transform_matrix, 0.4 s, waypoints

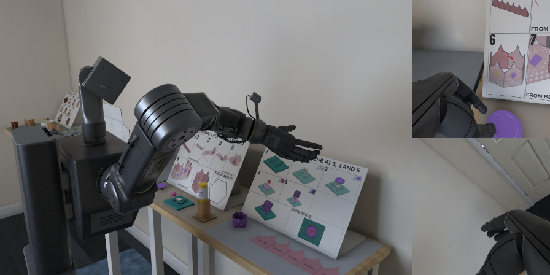R 489 -371 419, 99 1 -13, -4 -93 -37, 81, tips 13 -10 103, 18 89 104, 3 90 105, -11 90 102, -24 88 86. L 425 482 58, 35 -47 -81, -80 -61 0, 7, tips 13 -25 104, 13 -54 105, 5 -37 62, -8 -34 56, -18 -33 50. Base. Camera -196 -997 662, 51 82 -26, 85 -53 -2
right matrix: 0.124 -0.035 0.992 0.489 -0.374 -0.927 0.014 -0.371 0.919 -0.373 -0.128 0.419; gripper: 0.081; thumb: 0.013 -0.010 0.103; index: 0.018 0.089 0.104; middle: 0.003 0.090 0.105; ring: -0.011 0.090 0.102; little: -0.024 0.088 0.086
left matrix: 0.491 -0.796 0.354 0.425 -0.642 -0.605 -0.471 0.482 0.589 0.004 -0.808 0.058; gripper: 0.007; thumb: 0.013 -0.025 0.104; index: 0.013 -0.054 0.105; middle: 0.005 -0.037 0.062; ring: -0.008 -0.034 0.056; little: -0.018 -0.033 0.050
base: 0.000 0.000 0.000

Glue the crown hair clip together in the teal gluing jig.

right matrix: 0.169 -0.110 0.979 0.481 -0.712 -0.701 0.044 -0.383 0.682 -0.704 -0.197 0.366
left matrix: 0.490 -0.796 0.354 0.424 -0.642 -0.605 -0.471 0.482 0.589 0.003 -0.808 0.058; gripper: 0.008; middle: 0.005 -0.036 0.063; ring: -0.009 -0.034 0.055
